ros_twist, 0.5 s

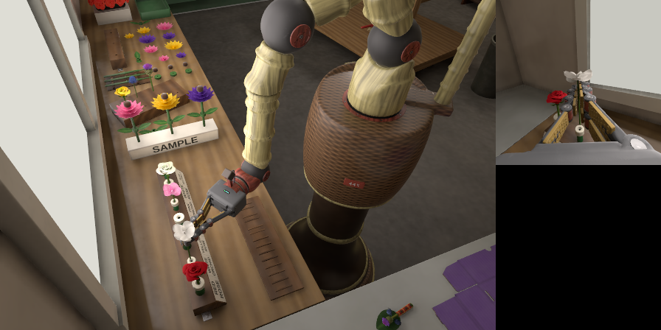R 559 -379 1041, 94 -34 -1, -34 -94 0, 2. Base. Camera 936 -107 1772, -65 -21 -73, -30 95 0

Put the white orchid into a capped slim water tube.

twist: {linear: {x: 0.000, y: 0.002, z: -0.078}, angular: {x: 0.01, y: 0.01, z: 0.00}}
gripper: {position: 0.000}
cmd_vel: {linear: {x: 0.000, y: 0.000}, angular: {z: 0.000}}
